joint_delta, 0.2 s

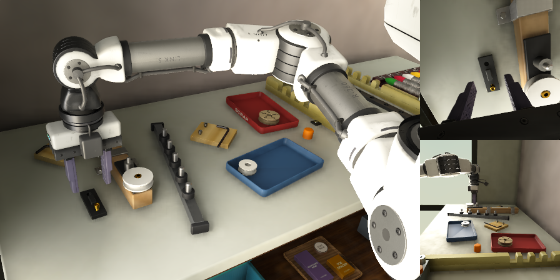R joints 22 101 -91 100 -79 87 -102, 693 245 57, 1 0 -100, 0 -100 0, 48. Torso joints 589. Camera 110 376 505, 71 -47 -52, -51 -86 6

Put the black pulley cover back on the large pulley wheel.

R500489487507483484505496
